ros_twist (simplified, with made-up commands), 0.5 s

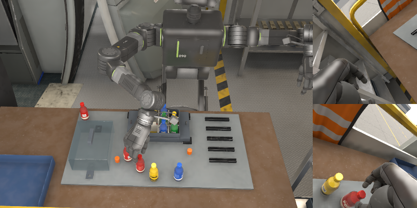R 686 -214 113, 5 -3 -100, 86 -50 6, 19, tips 15 23 124, 15 70 125, 7 44 74, -10 40 66, -21 39 60. L 402 432 211, 6 0 -100, -100 1 -6, 20, tips 15 -22 124, 15 -72 126, 7 -43 74, -10 -40 66, -21 -39 59. Base. Camera 1336 -132 1087, -69 -2 -73, -3 100 0

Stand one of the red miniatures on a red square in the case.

right_twist: {linear: {x: 0.000, y: 0.000, z: -0.009}, angular: {x: 0.00, y: 0.00, z: 0.00}}
right_gripper: {position: 0.015}
right_thumb: {thumb_x: 0.000, thumb_y: 0.008, thumb_z: 0.000}
right_index: {index_x: -0.001, index_y: -0.006, index_z: 0.000}
right_middle: {middle_x: 0.000, middle_y: 0.000, middle_z: 0.000}
right_ring: {ring_x: 0.000, ring_y: 0.000, ring_z: 0.000}
right_little: {little_x: 0.000, little_y: 0.000, little_z: 0.000}
left_twist: {linear: {x: 0.000, y: 0.000, z: 0.000}, angular: {x: 0.00, y: 0.00, z: 0.00}}
left_gripper: {position: 0.020}
left_thumb: {thumb_x: 0.000, thumb_y: 0.000, thumb_z: 0.000}
left_index: {index_x: 0.000, index_y: 0.000, index_z: 0.000}
left_middle: {middle_x: 0.000, middle_y: 0.000, middle_z: 0.000}
left_ring: {ring_x: 0.000, ring_y: 0.000, ring_z: 0.000}
left_little: {little_x: 0.000, little_y: 0.000, little_z: 0.000}
cmd_vel: {linear: {x: 0.000, y: 0.000}, angular: {z: 0.000}}
